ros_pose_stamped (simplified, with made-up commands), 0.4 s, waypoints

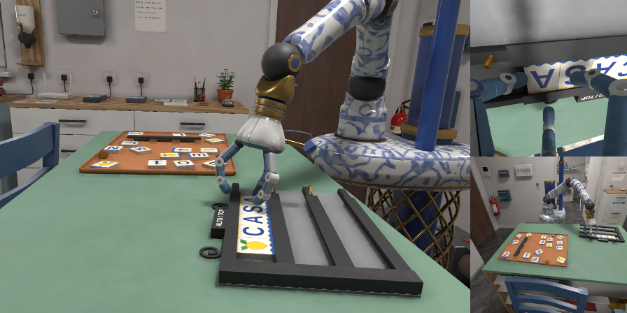R 487 444 26, 23 16 -96, 62 74 27, 61, tips 0 -38 139, 34 20 141, -33 19 141. Base. Camera 593 1081 259, -12 -96 -24, -99 12 4
pose: {position: {x: 0.4867, y: 0.4441, z: 0.0263}, orientation: {x: 0.341, y: 0.929, z: 0.115, w: 0.082}}
gripper: {position: 0.0613}
thumb: {thumb_x: 0.0000, thumb_y: -0.0384, thumb_z: 0.1394}
index: {index_x: 0.0339, index_y: 0.0198, index_z: 0.1406}
middle: {middle_x: -0.0331, middle_y: 0.0194, middle_z: 0.1406}
base: {forward: 0.0000, left: 0.0000, turn_left: 0.000}

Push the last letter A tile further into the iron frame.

pose: {position: {x: 0.4882, y: 0.4552, z: 0.0258}, orientation: {x: 0.341, y: 0.929, z: 0.119, w: 0.084}}
gripper: {position: 0.0612}
thumb: {thumb_x: 0.0000, thumb_y: -0.0384, thumb_z: 0.1395}
index: {index_x: 0.0341, index_y: 0.0197, index_z: 0.1410}
middle: {middle_x: -0.0334, middle_y: 0.0197, middle_z: 0.1407}
